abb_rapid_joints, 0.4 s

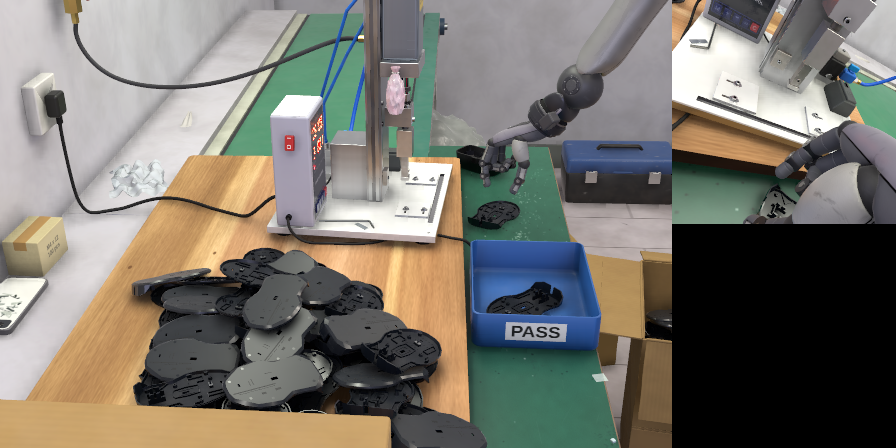R joints 152 38 -22 114 -6 11 -2, 471 -364 64, 14 23 -96, 85 -52 0, 23, tips 13 15 104, 12 64 105, 5 37 62, -8 33 55. Torso joints 711. Camera 554 1032 670, 12 -89 -44, -99 -12 -3
MoveAbsJ [152.1,38.4,-21.7,114.2,-6.2,11.4,-2.2], vmax, fine, tool0;
g_MoveTo 22.6;
Set_thumb [12.7,15.0,104.1];
Set_index [12.2,63.8,104.8];
Set_middle [5.2,36.7,62.1];
Set_ring [-8.1,33.5,55.3];
Set_torso [710.9];

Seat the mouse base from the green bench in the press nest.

MoveAbsJ [144.2,53.7,-15.8,97.3,-16.1,2.7,-9.0], vmax, fine, tool0;
g_MoveTo 22.5;
Set_thumb [12.5,15.0,104.1];
Set_index [12.1,63.7,104.9];
Set_middle [5.2,36.8,62.3];
Set_ring [-8.2,34.3,54.7];
